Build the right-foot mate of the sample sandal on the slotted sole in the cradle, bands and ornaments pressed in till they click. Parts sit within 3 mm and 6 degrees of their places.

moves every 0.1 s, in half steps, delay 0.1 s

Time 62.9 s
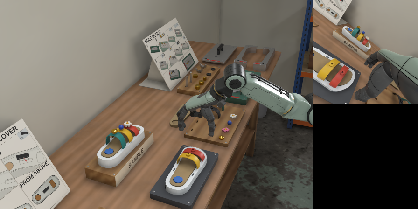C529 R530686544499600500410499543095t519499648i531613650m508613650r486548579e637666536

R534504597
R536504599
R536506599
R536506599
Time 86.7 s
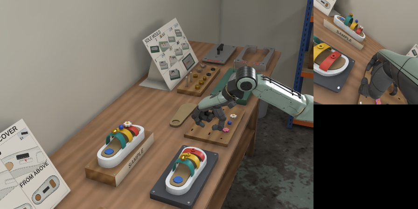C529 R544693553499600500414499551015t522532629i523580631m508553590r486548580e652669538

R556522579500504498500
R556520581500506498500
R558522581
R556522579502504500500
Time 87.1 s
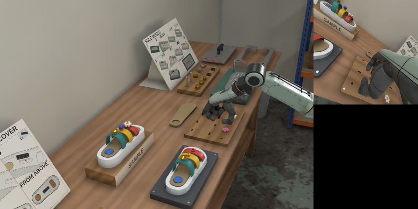C529 R557698571500600499415500553015t522532629i523580631m508553590r486548580e663670538

R554522575502504500500
R550520569
R539522555502502500500
R527520537
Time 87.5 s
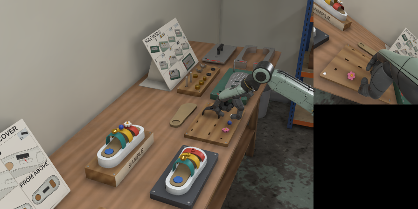C529 R567703586499600499417500555015t522532629i523580631m508553590r486548580e669670536

R514512518
R504504506
hold
hold
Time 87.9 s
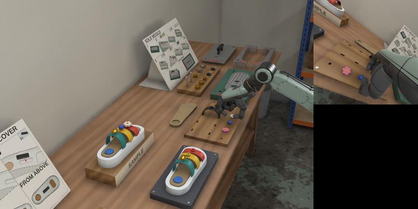C529 R569704588500600500417500555015t522532629i523580631m508553590r486548580e670670535

R500520500
R500540498
R500544498
R500534500
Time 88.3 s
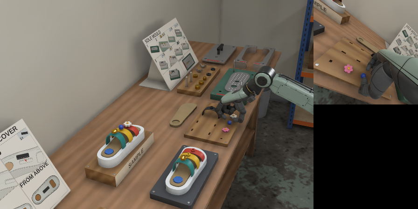C529 R569711588500600500417500555015t522532629i523580631m508553590r486548580e671670534

R500518500
hold
hold
Rt500504500i500497500
Rt500505500i500495500
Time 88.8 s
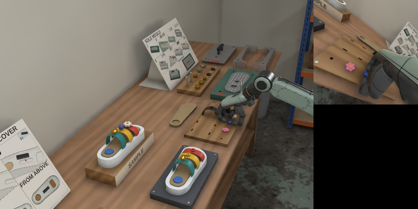C529 R569713588500600500417500555015t522532629i523580630m508553590r486548580e671670534

hold
Rt500503500i501496501
Ri501496501
Ri501496501
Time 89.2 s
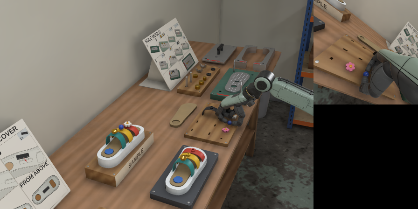C529 R569713588500600500417499555007t523537629i524575630m508552590r486548580e671670534

Rt500502500i500495500
Rt500498499i500499499
Rt500501499i500498499m500500499r500500499
Rt500503498i500496498m500500496r500500496
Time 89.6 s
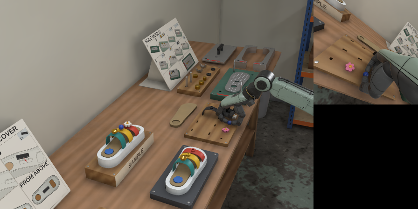C529 R569713588500600500417499555007t522537628i524573630m508552589r486549579e671670534

Rt501505498i501494498
Rm500500496r500500496
Rt500503499i500496499m500500496r500500497
Rt500502500i500498500m500500496r500500497
